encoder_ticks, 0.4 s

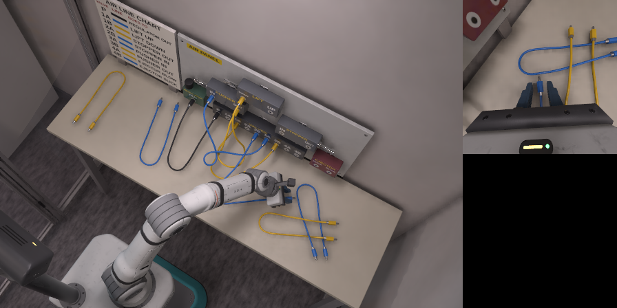R joints 23 24 106 -44 26 68, 598 -304 901, 33 -47 -82, -82 -58 0, 28. Torso joints 371. Base. Camera 12 -357 2536, 35 17 -92, 53 -85 4
2313,2320,3255,1545,2339,2819,28,371,0,0,2048

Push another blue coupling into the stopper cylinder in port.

2314,2341,3274,1485,2304,2877,28,371,0,0,2048
